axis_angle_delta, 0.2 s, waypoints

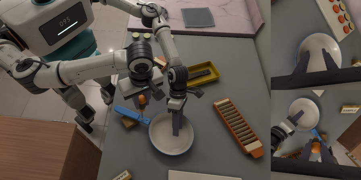R 569 -31 212, 0 0 -100, -42 -91 0, 28. L 716 38 34, 42 -41 -81, 15 -85 50, 48. Base. Camera 758 -242 798, -36 35 -86, 75 66 -4

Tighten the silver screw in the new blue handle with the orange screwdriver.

right position: 0.2 0.0 -0.4; rotation: -0.01 0.01 -1.00 28.0; gripper: 0.0
left position: -0.1 0.0 -0.9; rotation: 0.06 0.99 -0.16 0.7; gripper: 4.8
base: 0.0 0.0 0.0
